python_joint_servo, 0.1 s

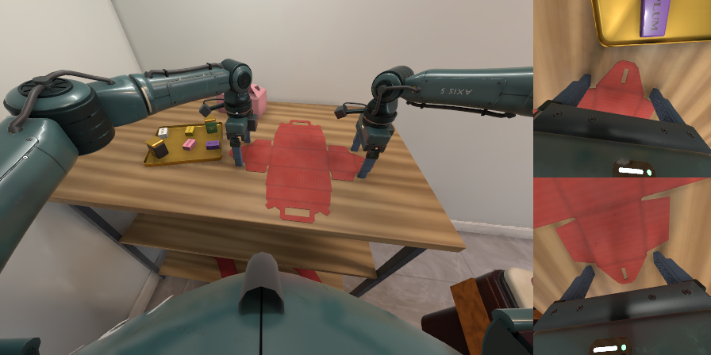R joints 108 44 -118 86 -76 76 -44, 525 -273 813, 1 -1 -100, 99 -16 1, 104. L joints 94 11 -99 58 97 -85 -52, 577 60 813, 0 0 -100, 99 -15 0, 104. Torso joints 248. Base. Head -1 46. Camera 110 -2 1176, 69 -1 -72, -2 -100 0
right.servo_j([1.890, 0.764, -2.064, 1.493, -1.326, 1.326, -0.766])
right.gripper.move(0.104)
left.servo_j([1.642, 0.184, -1.721, 1.016, 1.701, -1.487, -0.901])
left.gripper.move(0.104)
torso.move(0.248)
base.move(0.000, 0.000, 0.000)
head.move(-0.019, 0.805)

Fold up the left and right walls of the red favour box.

right.servo_j([1.881, 0.763, -2.066, 1.491, -1.330, 1.318, -0.766])
left.servo_j([1.633, 0.178, -1.722, 1.006, 1.697, -1.481, -0.904])
head.move(-0.019, 0.804)
